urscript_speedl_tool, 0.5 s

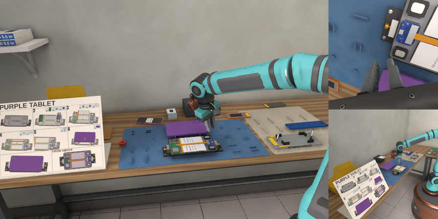R 187 544 926, 21 97 13, -82 24 -52, 17. Base. Camera 614, -2 43 90, 100 5 0

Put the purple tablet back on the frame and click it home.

speedl(in_tool([-0.026, -0.035, 0.006, 0.29, 0.46, 1.24]), a=5)
rq_move(216)
set_base([0.000, 0.000, 0.000])
